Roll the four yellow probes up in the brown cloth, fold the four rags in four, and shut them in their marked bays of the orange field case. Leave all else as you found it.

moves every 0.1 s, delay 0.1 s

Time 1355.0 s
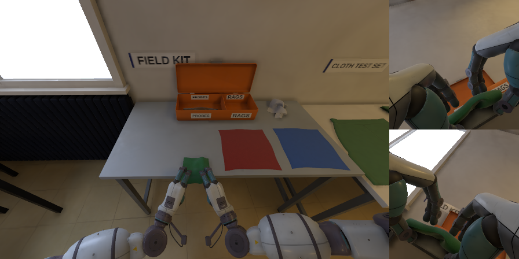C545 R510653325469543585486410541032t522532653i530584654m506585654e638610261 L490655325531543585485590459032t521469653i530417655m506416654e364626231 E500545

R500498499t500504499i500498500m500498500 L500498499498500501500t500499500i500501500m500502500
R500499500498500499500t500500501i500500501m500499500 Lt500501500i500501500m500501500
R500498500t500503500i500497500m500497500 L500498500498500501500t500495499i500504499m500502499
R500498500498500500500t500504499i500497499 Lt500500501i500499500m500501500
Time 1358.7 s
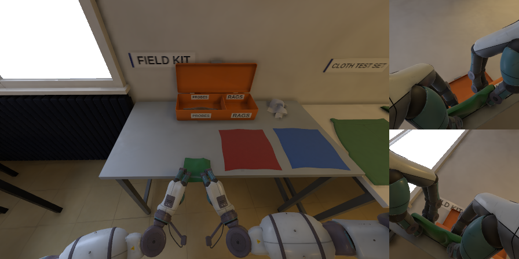C545 R510652325470547583485411544000t522550651i529571654m506571653e639609261 L490653325530547583484588456008t521456652i530428654m506427654e362624232 E500545

R500500500t502515494i500487495m501495498 Lt502482494i499511496m500506498
Rt502516494 Li499511496
hold
R500500500i500487495 L500499500t501489496i500509497
Lt500496499i500505499m500501500
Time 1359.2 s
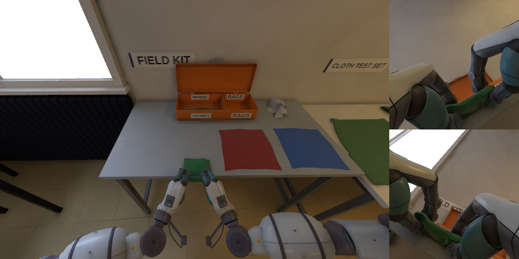C545 R510652325470547583485411544000t522550651i529571654m506570653e639609261 L490653325530547583484588456000t522450651i529430653m506430653e362624232 E500545

hold
Lt500495499
Lt501493498i500506498m500502499
hold
R500500500
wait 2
R500497501498500499500 L499497502498500500500
R501493503496500499500e504491505 L499493504495500501500
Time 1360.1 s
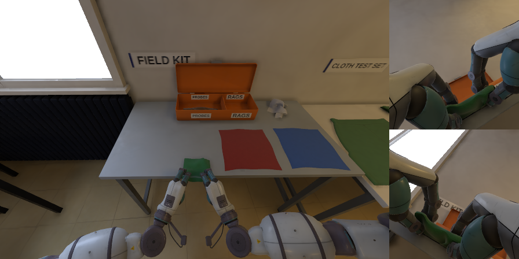C545 R510652325470547583485412544000t522550651i530570654m506570653e639609261 L490653325530547583484588456000t522451652i530430654m505431653e362624232 E500545

R501486506493499499500 L499486507492500501500t500494498
R501481510490499499500 L499481510490500501500t500491497i500507498m501502500
R501475515487500499500 L499476513488500500500t501489496i500508497m501503499
R501471518486500499500 L499472517486500500500t501487496i500510497m500504499
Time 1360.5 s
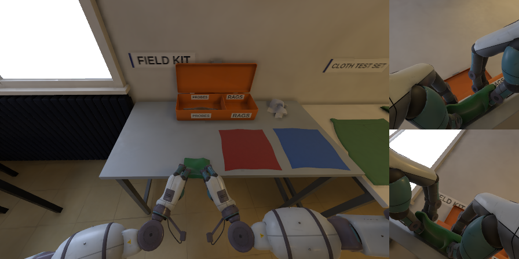C545 R510647328470556577483417554000t522550651i530570654m506570653e642602263 L490648328529557577483582446000t522451652i530431654m506431653e360621235 E500545

R501470521487500499500e509474515 L498470521486500501500t501484494i499511496m500504498e493484529
R501471524488500499500e506474518 L499472523488500501500t502482493i499513495m500505498e494483533
R501472525489500500500e505474518 L499473524489500500500t502480493i499514495m501505498
R501473525489500500500 L499474525489500500500
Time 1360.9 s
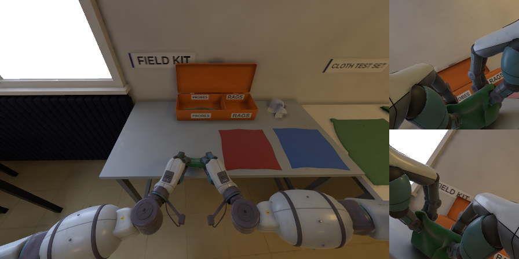C545 R510637335471568567482427566000t522550651i530570654m506570653e644595268 L489638335529568567483573433000t522451652i530431654m506432653e358617244 E500545

R501473526490500500500 L499474525489501501500m500505498
R501474527490500500500 L499475526490500501500t502480492i499515494m500506498
R501476528491500500500e499475518 L499476528492500500500i499516494
R501477529492500500500e499475518 L500478528492500500500m501506498
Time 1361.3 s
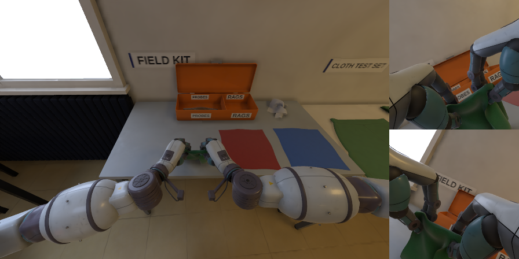C545 R510626346470578555482439577000t522550651i530570654m506570653e645583277 L489627346529578555483561423000t522450652i530431655m506433654e359609260 E500545

R500478530493500500500e498476518 L499479529493500500500t502479492
R501478530493500500500t502516494e497477517 L499479530493500500500m500506497
R501478530493501500500e496477517 L499479530493500500500e504479529
R501478530494501500500e496477516 L499480530493500500500m500507497e504479528
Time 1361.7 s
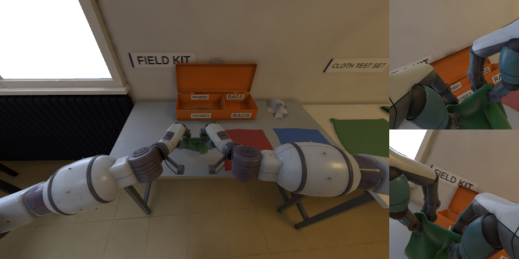C545 R510618356470583548482446582000t522550651i530570654m506570653e645576282 L489619356530582548483554418000t522451653i530431655m506433654e360604269 E500545

R500479531494500500500 L499481530494500500500e505481525
R500482531495500500500 L499483531494500500500e507484524
R500482531496500500500 L499483532495500501500e507484523
R501484532496500500500 L499484533496500500500e508485522
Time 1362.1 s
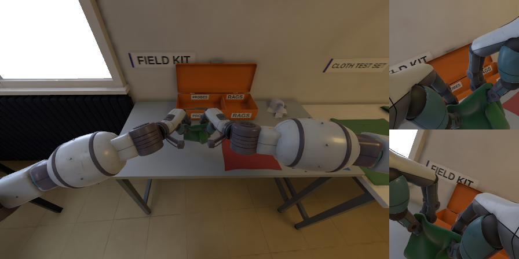C545 R510610369471587540483454587000t522550651i530570654m506570653e642566290 L489611369530587539483546413000t522451653i530431655m506434654e363595282 E500545

R501484533496500500500 L499485533497499500500e508486520
R501486532496500500500 L499486532497499500500
R501486529 L499487529497500500500
R501490524498500500500 L499490524
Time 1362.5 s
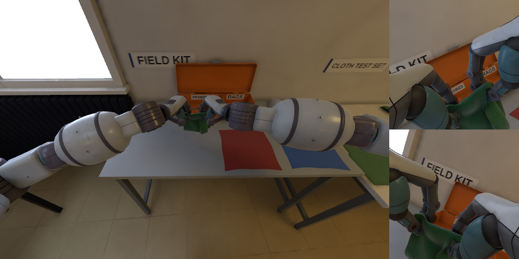C545 R510605380471589536482458589000t522550651i530570654m506570653e639561294 L489606381529589536483542411000t522451653i530431655m506434654e365591288 E500545

R500492517 L499492518499500500500
R500494511499500500500 L499494512499500500500
R501497506 L500498506
Lt502481493i499514495m501505498
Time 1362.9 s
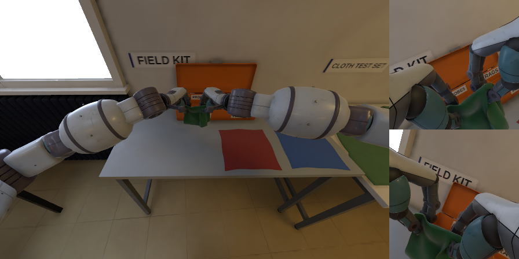C545 R510601388471590533482461590000t522550651i530570654m506570653e637558297 L489602388530590533482539410000t522451653i530431655m506434654e368588293 E500545

Lt501483494i499513495m501504498
L499500500t500490497i500508497m500502499
hold
Lt501489496i500509497m500503499
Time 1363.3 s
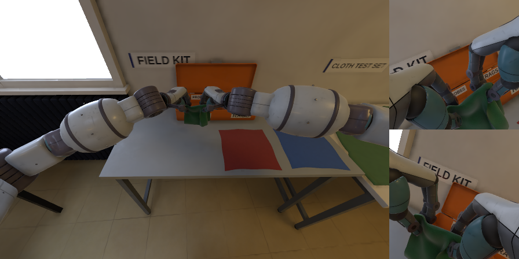C545 R510601389471590533482461590000t522550651i530570654m506570653e637558297 L489602389530590533483539410000t522451653i530431655m506434654e368588293 E500545

Lt501487495i499510496
Lt501486495i499511496m501504498
Lt500488496i499509497m500503499
Lt501486495i499511496m500504498
Lt501483494i499513495
Lt502481493i499514495m501505498
Lt502479492i499515494m501506497
Lt502478491i499516493
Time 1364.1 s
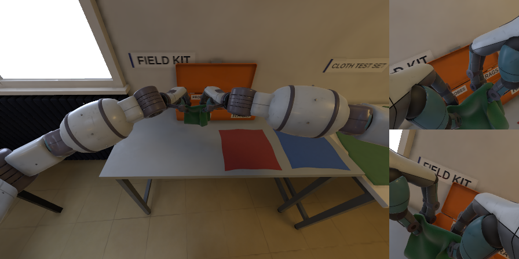C545 R510601389471590533482461590000t522550651i530570654m506570653e637558297 L489602389530590533483539410000t522451653i529431655m506434654e368588293 E500545

hold
hold
Li500516494
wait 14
B500498500
B500495500
B500491500
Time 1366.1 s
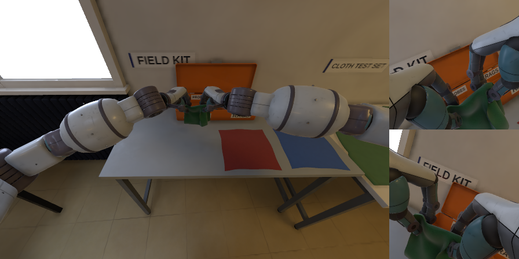C545 R510601389471590533482461590000t522550651i530570654m506570653e637558297 L489602389530590533483539410000t522451653i531432655m506434654e368588293 E500545

Lt501482494i498513495m500505498 B500486500
Lt500489497i499508497m500502499 B500482500
B500478500
Lt501486495i500510496m500504498 B500474500
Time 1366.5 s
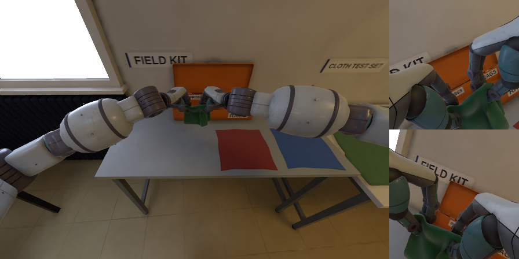C545 R510601389471590533482461590000t522550651i530570654m506570653e636558297 L489602389530590533483539410000t522451653i530431655m506434654e367588293 E500545

Lt501484494i499512495 B500471500
B500468499
Lt500490497i499509497m501503499 B500465499
Lt501488496i499510497 B500463500
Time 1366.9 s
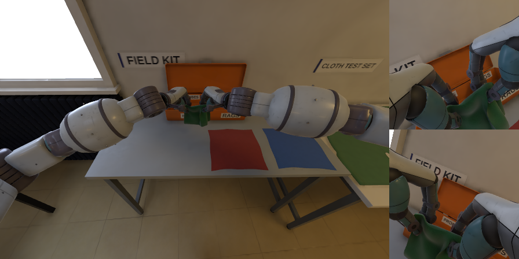C545 R510601389471590533482461590000t522550651i530570654m506570653e635558298 L489602389530590533483539410000t522451653i530431655m505434654e366588293 E500545

Lt501486495i499512496m501504498 B500461500
Lt501483494i499513495m500505498 B500460500
Lt502480492i499515494m500506497 B500460500
Lt502478492i499516494m500507497 B500460500
